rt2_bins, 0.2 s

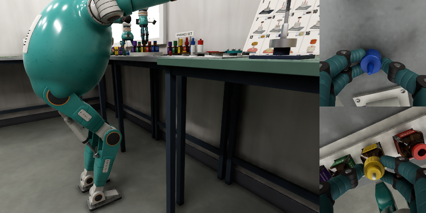R 400 2 949, 0 0 -100, -34 -94 0, 17, tips 0 -18 145, 12 17 145, -12 16 146. L 408 242 883, 0 0 -100, 95 -32 1, 17, tips 0 17 144, 12 -17 146, -12 -17 146. Base. Camera -270 -1100 883, 56 78 -28, 81 -58 -2

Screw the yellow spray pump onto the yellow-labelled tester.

0 129 128 128 128 128 54 250 128 128 128 128 128 128 128 128 128 128 126 139 128 128 140 249 128 128 128 128 128 128 128 128 128 128 128 128
